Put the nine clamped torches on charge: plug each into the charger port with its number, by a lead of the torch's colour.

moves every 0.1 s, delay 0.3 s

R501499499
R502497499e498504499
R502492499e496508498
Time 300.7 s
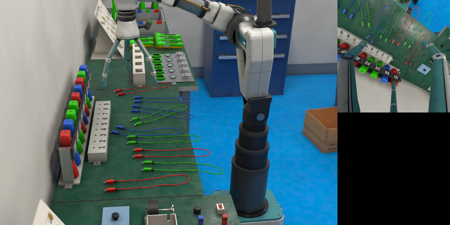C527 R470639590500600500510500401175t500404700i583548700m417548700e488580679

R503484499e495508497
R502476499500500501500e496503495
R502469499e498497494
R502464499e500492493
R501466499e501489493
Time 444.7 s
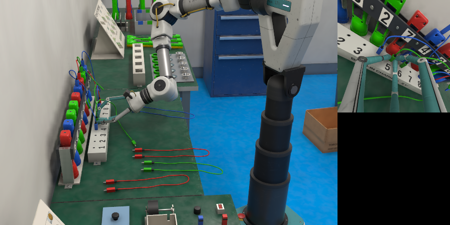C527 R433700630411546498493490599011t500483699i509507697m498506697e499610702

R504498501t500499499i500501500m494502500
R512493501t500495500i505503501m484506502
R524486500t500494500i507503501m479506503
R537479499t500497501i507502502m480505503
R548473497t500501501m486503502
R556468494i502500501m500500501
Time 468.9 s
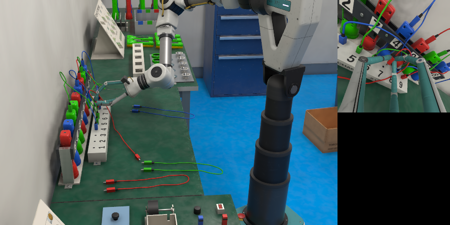C527 R428691652409542503494481598006t500487699i505506697m495506697e508603719

R499516497
R498514499
R498511500
R500508501
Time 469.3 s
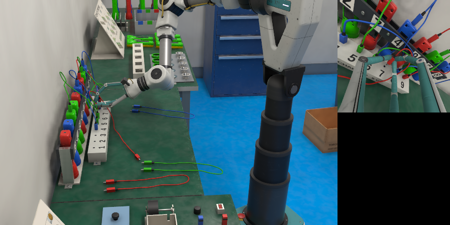C527 R428694652409542502494482598006t500487698i505506697m495506697e507605717

R503506500
R506504499500500499500
R508503499500500497500t500520493i482487491m517487491
R508502500500500495500t500523492i479485489m520485489
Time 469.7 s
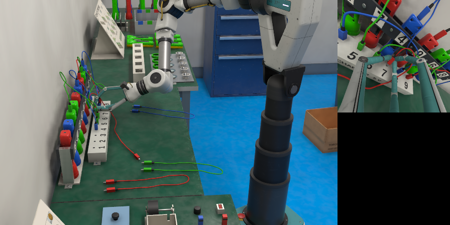C527 R427697652409542502494482598007t500487698i506506697m496506697e507606716

R509501501500500493500t500525490i476483487m522483487
R509500501500500492500
R509500502500500492500
R509501501501500492500
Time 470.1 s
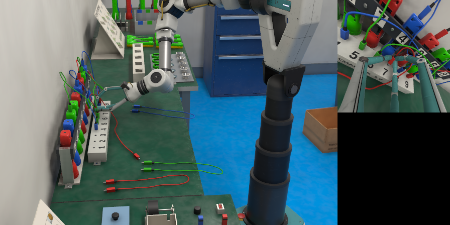C527 R428697652411545501493483598006t500488698i506507697m497507697e507605717

hold
hold
R505502501
hold
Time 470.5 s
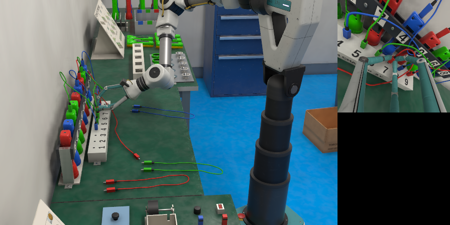C527 R430697652414551502492483598006t500488698i505507697m497507697e508603719

hold
R505503501499500501500t500528488i472480485m526480484
R505504502498500503500t500529487i471480484m527480483
R506506502498500503500
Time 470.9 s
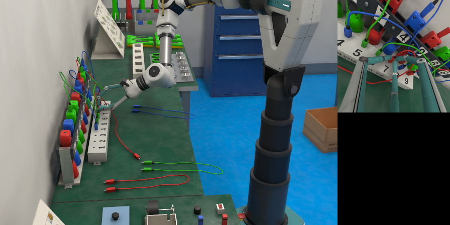C527 R430697652414552502492483598006t500488698i505507697m497507697e508603719

R506508502498500502500
R505509501499500501500
R504510501
R504509501
